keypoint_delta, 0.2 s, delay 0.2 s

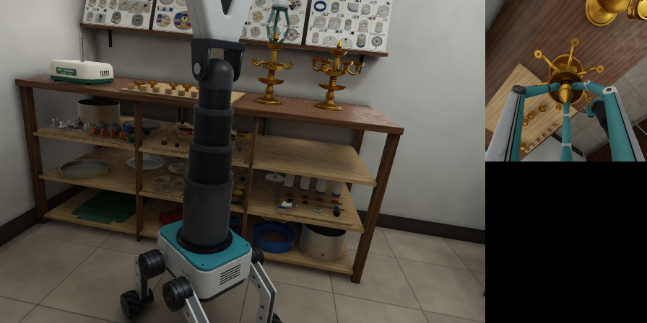R 150 -70 1568, 0 100 0, 7 0 -100, 22, tips 0 -18 199, 15 9 199, -13 9 199. Base. Camera 1016, 3 33 94, 100 -10 0

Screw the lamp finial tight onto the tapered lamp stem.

R500500500544499482458499518t500529489i465478482m534478482 B500500500
